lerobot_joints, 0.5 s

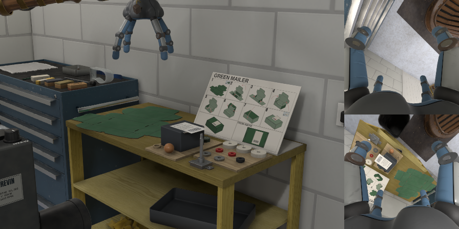R joints 42 99 -83 90 99 -96 -42, 739 -228 369, 0 0 -100, 0 100 0, 195, tips 0 -110 179, 109 0 179, 0 109 179, -109 0 179. L joints -3 92 78 118 -97 -100 -26, 391 641 340, 0 0 -100, 0 -100 0, 195, tips 0 110 179, 110 0 179, 0 -110 179, -110 0 179. Torso joints 402. Base. Camera -125 -1487 573, 59 76 -27, 79 -61 0
{"right_j1.pos": 42.2, "right_j2.pos": 98.9, "right_j3.pos": -83.4, "right_j4.pos": 89.6, "right_j5.pos": 98.8, "right_j6.pos": -96.5, "right_j7.pos": -41.7, "right_grip.pos": 100, "right_thumb_x.pos": 0.0, "right_thumb_y.pos": -109.6, "right_thumb_z.pos": 178.9, "right_index_x.pos": 109.4, "right_index_y.pos": 0.0, "right_index_z.pos": 179.0, "right_middle_x.pos": 0.0, "right_middle_y.pos": 109.4, "right_middle_z.pos": 179.0, "right_ring_x.pos": -109.4, "right_ring_y.pos": 0.0, "right_ring_z.pos": 179.0, "left_j1.pos": -3.1, "left_j2.pos": 91.7, "left_j3.pos": 77.8, "left_j4.pos": 118.0, "left_j5.pos": -97.2, "left_j6.pos": -100.0, "left_j7.pos": -25.7, "left_grip.pos": 100, "left_thumb_x.pos": 0.0, "left_thumb_y.pos": 109.8, "left_thumb_z.pos": 178.8, "left_index_x.pos": 109.8, "left_index_y.pos": 0.0, "left_index_z.pos": 178.8, "left_middle_x.pos": 0.0, "left_middle_y.pos": -109.9, "left_middle_z.pos": 178.8, "left_ring_x.pos": -109.9, "left_ring_y.pos": 0.0, "left_ring_z.pos": 178.8, "t1.pos": 401.7, "forward.pos": 0.0, "left.pos": 0.0, "turn_left.pos": 0.0}

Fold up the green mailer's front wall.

{"right_j1.pos": 42.3, "right_j2.pos": 99.0, "right_j3.pos": -83.3, "right_j4.pos": 89.9, "right_j5.pos": 98.9, "right_j6.pos": -96.5, "right_j7.pos": -41.4, "right_grip.pos": 100, "right_thumb_x.pos": 0.0, "right_thumb_y.pos": -109.6, "right_thumb_z.pos": 178.9, "right_index_x.pos": 109.4, "right_index_y.pos": 0.0, "right_index_z.pos": 179.0, "right_middle_x.pos": 0.0, "right_middle_y.pos": 109.4, "right_middle_z.pos": 179.0, "right_ring_x.pos": -109.4, "right_ring_y.pos": 0.0, "right_ring_z.pos": 179.0, "left_j1.pos": -3.0, "left_j2.pos": 91.8, "left_j3.pos": 77.7, "left_j4.pos": 118.1, "left_j5.pos": -97.3, "left_j6.pos": -100.1, "left_j7.pos": -25.9, "left_grip.pos": 100, "left_thumb_x.pos": 0.0, "left_thumb_y.pos": 109.8, "left_thumb_z.pos": 178.8, "left_index_x.pos": 109.9, "left_index_y.pos": 0.0, "left_index_z.pos": 178.8, "left_middle_x.pos": 0.0, "left_middle_y.pos": -109.9, "left_middle_z.pos": 178.8, "left_ring_x.pos": -109.9, "left_ring_y.pos": 0.0, "left_ring_z.pos": 178.8, "t1.pos": 401.7, "forward.pos": 78.4, "left.pos": 0.2, "turn_left.pos": 0.5}
